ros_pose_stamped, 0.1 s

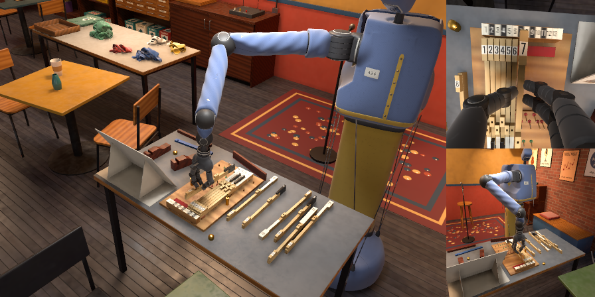R 718 -650 114, 4 -4 -100, -23 -97 3, 6, tips 0 -15 176, 15 13 178, -15 13 178. Base. Camera 1999 87 1293, -75 -37 -55, -45 89 2
pose: {position: {x: 0.7177, y: -0.6496, z: 0.1139}, orientation: {x: 0.993, y: -0.114, z: 0.024, w: 0.018}}
gripper: {position: 0.0062}
thumb: {thumb_x: 0.0000, thumb_y: -0.0154, thumb_z: 0.1758}
index: {index_x: 0.0152, index_y: 0.0131, index_z: 0.1776}
middle: {middle_x: -0.0152, middle_y: 0.0134, middle_z: 0.1781}
base: {forward: 0.0000, left: 0.0000, turn_left: 0.000}

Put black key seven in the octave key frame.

pose: {position: {x: 0.7182, y: -0.6493, z: 0.1100}, orientation: {x: 0.994, y: -0.110, z: 0.024, w: 0.017}}
gripper: {position: 0.0000}
thumb: {thumb_x: 0.0000, thumb_y: 0.0071, thumb_z: 0.1646}
index: {index_x: 0.0152, index_y: -0.0034, index_z: 0.1701}
middle: {middle_x: -0.0152, middle_y: -0.0052, middle_z: 0.1701}
